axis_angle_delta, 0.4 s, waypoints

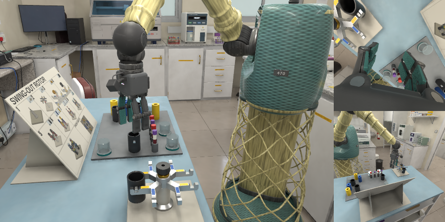R 832 -363 180, 1 0 -100, -42 -91 0, 62. Camera 1387 5 475, -84 -40 -37, -43 90 1

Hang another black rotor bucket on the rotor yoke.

position: -9.0 -6.0 -3.6; rotation: -0.10 0.09 0.99 4.8
